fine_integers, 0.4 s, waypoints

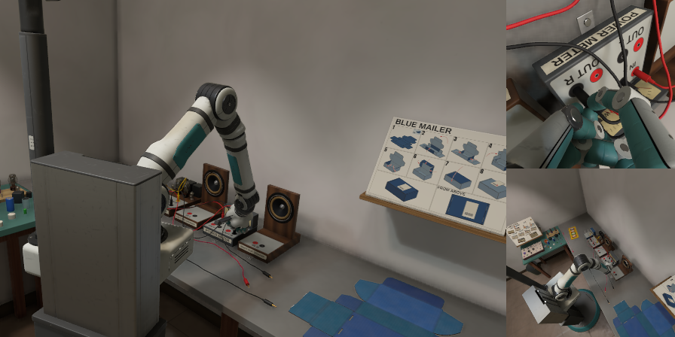R 634 -62 77, 54 34 -77, 83 -13 54, 21, tips 0 24 109, 8 -4 143, -16 -18 81, -6 6 143, -16 -5 147. Base. Camera -720 -542 787, 91 29 -30, 33 -94 9
63403,-6227,7672,20183,19724,10014,2150,0,2376,10937,839,-362,14302,-1562,-1843,8148,-567,610,14346,-1572,-521,14681,0,0,0

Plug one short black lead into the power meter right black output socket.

63426,-6209,7721,20169,19726,10021,2668,0,2830,9993,1452,-570,14280,-1224,-1653,9276,-998,1138,14347,-1541,-498,14664,0,22,0
